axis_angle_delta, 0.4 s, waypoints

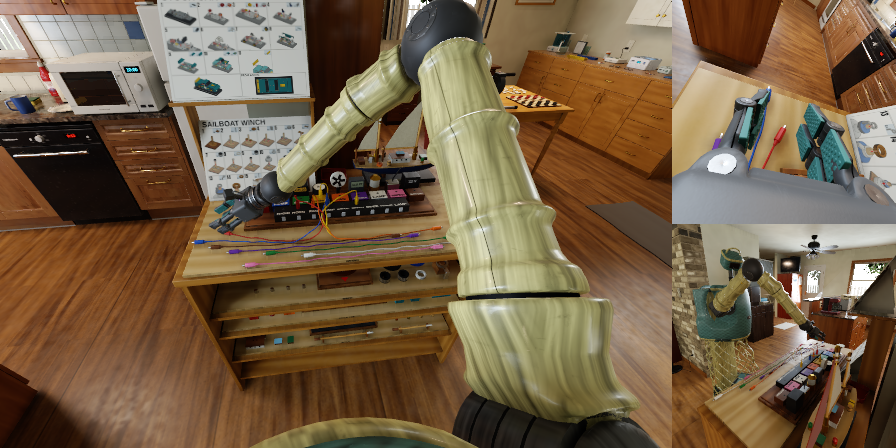R 868 -63 97, 50 66 -56, 86 -48 20, 48. Base. Head -29 39. Camera 125 -42 620, 67 -38 -64, -49 -87 0

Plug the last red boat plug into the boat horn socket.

position: 0.7 -0.5 -1.8; rotation: 0.75 0.02 -0.66 10.2; gripper: 1.5
